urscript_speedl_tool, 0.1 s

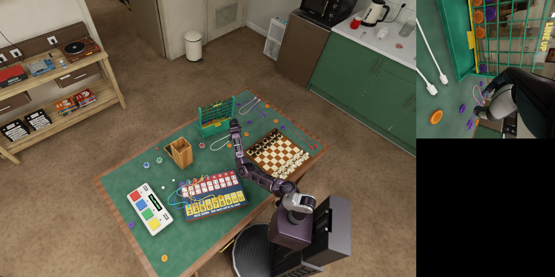R 213 1328 1071, 58 72 38, -55 0 83, 12, tips 13 22 105, 13 56 105, 6 37 62, -8 33 55, -18 33 50. Base. Camera 1472, 0 81 59, 100 0 0

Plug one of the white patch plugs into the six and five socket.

speedl(in_tool([0.114, -0.012, 0.140, 0.00, 0.00, 0.00]), a=5)
rq_move(217)
set_thumb([0.000, 0.000, 0.000])
set_index([0.000, 0.000, 0.000])
set_middle([0.000, 0.000, 0.000])
set_ring([0.000, 0.000, 0.000])
set_little([0.000, 0.000, 0.000])
set_base([0.000, 0.000, 0.00])
